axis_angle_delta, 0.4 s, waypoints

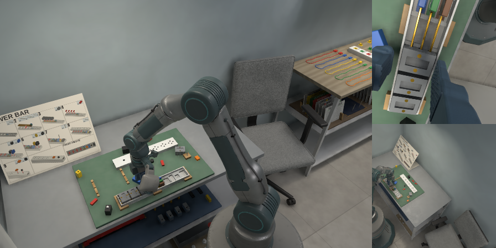R 436 200 872, -13 1 -99, -99 7 13, 52. Base. Camera -285 532 1862, 62 -46 -64, -59 -81 1

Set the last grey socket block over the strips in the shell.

position: 4.5 -11.5 1.2; rotation: -0.02 0.00 1.00 24.4
base: 0.0 0.0 0.0
